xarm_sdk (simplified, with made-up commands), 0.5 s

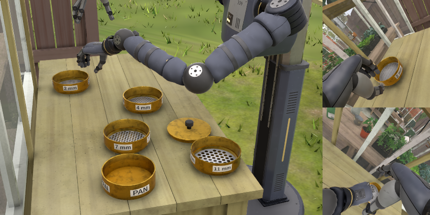R 603 -108 311, 0 0 -100, 100 0 0, 96, tips 15 -12 123, 21 106 124, 4 106 125, -13 107 122, -28 104 102. L 621 -159 116, 24 -29 -92, -59 71 -38, 30, tips 15 -24 124, 21 -69 126, 4 -69 125, -12 -70 122, -27 -72 109. Base. Camera 815 1302 708, -27 -84 -47, -95 31 0
right.set_servo_cartesian([603.5, -107.9, 311.4, -180.0, 0.0, 90.0])
right.set_gripper_position(850)
right.move_thumb(15.0, -12.0, 123.1)
right.move_index(21.1, 105.6, 124.2)
right.move_middle(4.0, 106.3, 125.3)
right.move_ring(-12.5, 106.7, 121.6)
right.move_little(-28.1, 104.4, 102.2)
left.set_servo_cartesian([620.5, -159.0, 116.3, -157.6, -0.1, -140.0])
left.set_gripper_position(264)
left.move_thumb(15.3, -24.5, 124.4)
left.move_index(20.9, -69.2, 125.6)
left.move_middle(4.2, -69.4, 125.4)
left.move_ring(-12.4, -70.2, 121.6)
left.move_little(-27.5, -72.0, 109.4)
base.move(0.0, 0.0, 0.0)

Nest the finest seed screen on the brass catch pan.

right.set_servo_cartesian([603.5, -108.0, 311.4, -180.0, 0.0, 90.0])
left.set_servo_cartesian([638.8, -206.5, 85.6, -154.7, 0.0, -144.9])
left.set_gripper_position(259)
left.move_middle(4.1, -69.3, 125.4)
left.move_ring(-12.4, -70.3, 121.7)
left.move_little(-27.5, -71.9, 109.4)
base.move(-0.2, 0.0, 0.0)
